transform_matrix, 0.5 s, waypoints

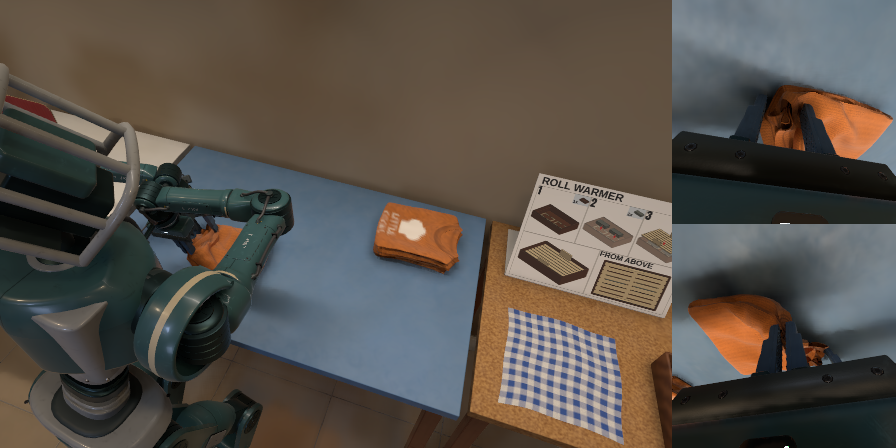R 325 90 892, 17 -14 -97, -15 97 -17, 7. L 452 142 822, 14 -30 -94, 35 -88 33, 41. Base. Camera -192 -567 1808, 63 28 -73, 45 -89 4
right matrix: -0.973 -0.149 0.175 0.325 -0.174 0.975 -0.140 0.090 -0.149 -0.167 -0.975 0.892; gripper: 0.007
left matrix: 0.926 0.352 0.136 0.452 0.377 -0.876 -0.302 0.142 0.013 0.331 -0.944 0.822; gripper: 0.041
base: 0.000 0.000 0.000

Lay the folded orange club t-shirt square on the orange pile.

right matrix: -0.973 -0.149 0.175 0.326 -0.174 0.975 -0.140 0.090 -0.150 -0.167 -0.975 0.892; gripper: 0.006
left matrix: 0.925 0.354 0.135 0.454 0.379 -0.874 -0.303 0.138 0.011 0.332 -0.943 0.820; gripper: 0.036
